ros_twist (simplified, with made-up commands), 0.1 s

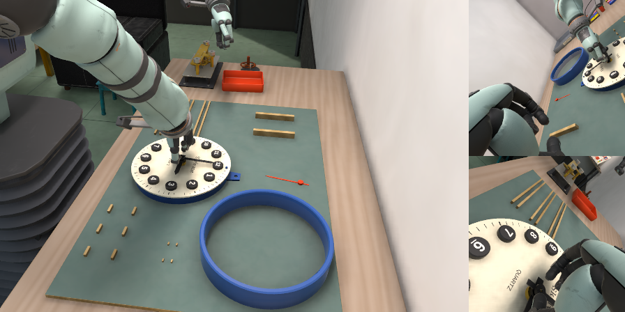R 448 5 49, 0 -4 -100, 13 99 -3, 11, tips 14 22 90, 14 56 91, 5 36 62. L 493 309 172, 14 -27 -95, -44 84 -30, 10, tips 14 -23 90, 15 -55 92, 5 -36 62. Base. Camera 621 -597 520, -8 79 -60, 99 12 3

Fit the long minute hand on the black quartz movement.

right_twist: {linear: {x: -0.001, y: 0.002, z: 0.004}, angular: {x: 0.11, y: -0.02, z: -1.81}}
right_gripper: {position: 0.011}
right_thumb: {thumb_x: 0.000, thumb_y: 0.000, thumb_z: 0.000}
right_index: {index_x: 0.000, index_y: 0.000, index_z: 0.000}
right_middle: {middle_x: 0.000, middle_y: 0.000, middle_z: 0.000}
left_twist: {linear: {x: 0.000, y: 0.000, z: 0.000}, angular: {x: 0.00, y: 0.00, z: 0.00}}
left_gripper: {position: 0.010}
left_thumb: {thumb_x: 0.000, thumb_y: 0.000, thumb_z: 0.000}
left_index: {index_x: 0.000, index_y: 0.000, index_z: 0.000}
left_middle: {middle_x: 0.000, middle_y: 0.000, middle_z: 0.000}
cmd_vel: {linear: {x: 0.000, y: 0.000}, angular: {z: 0.00}}
